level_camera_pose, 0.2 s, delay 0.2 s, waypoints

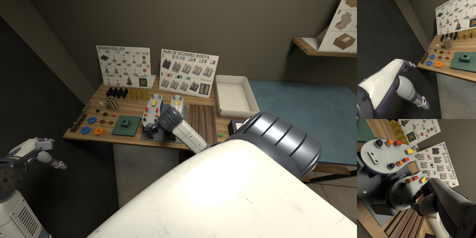R -7 531 372, 31 94 12, -24 -5 97, 1, tips 15 35 124, 17 57 125, 6 45 63, -10 43 56, -22 42 50. L -437 418 146, -5 98 20, 69 18 -70, 96, tips 15 12 123, 21 -106 124, 4 -106 125, -13 -107 122, -28 -104 102. Base. Head -40 54. Camera 671, 0 81 58, 100 0 0
R498633343531594512476495597001t500500500i500500500m500500500r500500500l500500500 L391605287495598520569518430096t500500500i500500500m500500500r500500500l500500500 B500500500 E500500

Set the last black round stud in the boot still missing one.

R498632343531594512476495597000t502509497i501491497r501499500l501499501 L391605287496598519569517429096 E504500
